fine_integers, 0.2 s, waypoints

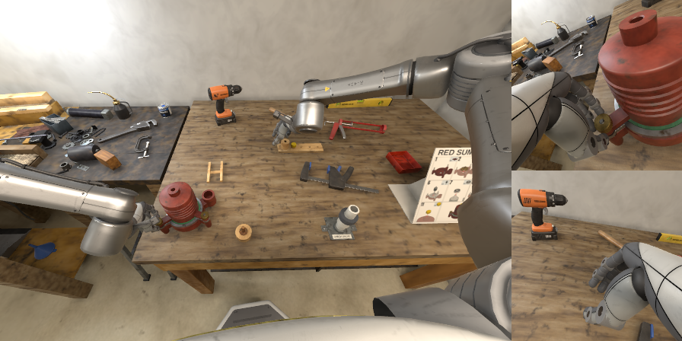R 710 -170 203, 15 39 -91, 93 -36 0, 31, tips 15 27 134, 25 74 136, 7 74 135, -11 43 71. L 462 296 83, 8 -13 -99, -93 -38 -2, 18, tips 15 -30 132, 25 -76 136, 6 -54 127, -11 -46 62. Base. Camera 133 -7 690, 65 -9 -76, -14 -99 0
70970,-17004,20307,-23523,-16161,-5175,3140,1460,2662,13446,2548,7406,13563,689,7438,13495,-1064,4307,7098,46205,29551,8312,25428,-17164,2147,1816,1539,-3028,13237,2518,-7568,13574,559,-5361,12678,-1070,-4629,6153,0,0,0

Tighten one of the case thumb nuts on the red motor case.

71006,-17126,20253,-23634,-16067,-5119,3124,1474,2594,13447,2559,7534,13563,696,7575,13499,-1067,4309,7090,46581,29189,8525,25415,-17164,2238,3637,1464,-2583,13382,2519,-7555,13578,764,-8297,13518,-1071,-4367,6867,-7,14,9
